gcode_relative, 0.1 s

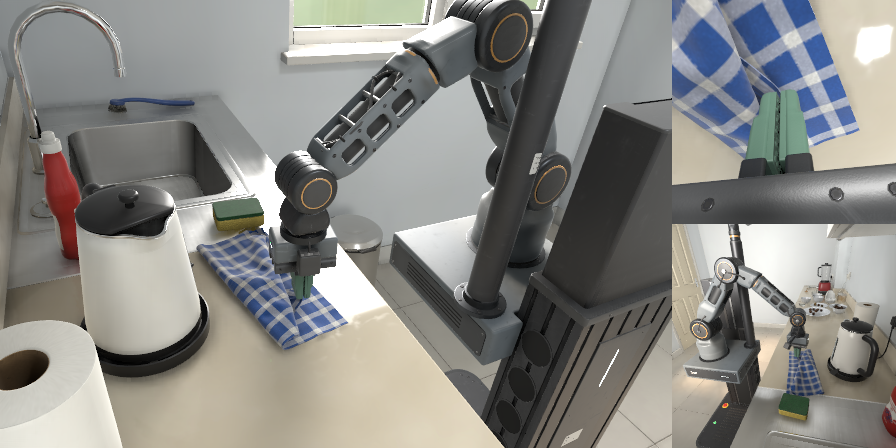R 44 459 40, 0 0 -100, -16 -99 0, 1. Camera -525 713 557, 74 -40 -54, -44 -90 7

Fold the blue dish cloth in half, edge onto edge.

G91 G1 X0.1 Y3.4 Z14.8 A-0.1 B0.0 C-2.5 S0.0
